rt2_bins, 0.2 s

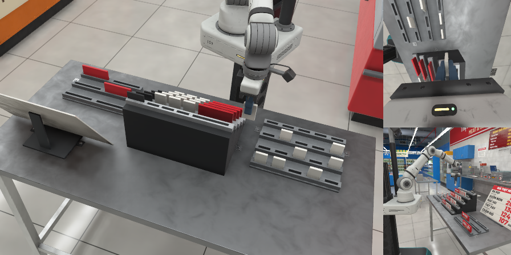R 557 385 236, 0 1 -100, 94 34 0, 7. Base. Camera 1303 768 957, -56 -44 -70, -64 77 3

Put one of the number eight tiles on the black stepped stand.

0 144 94 138 128 128 128 254 128 128 128
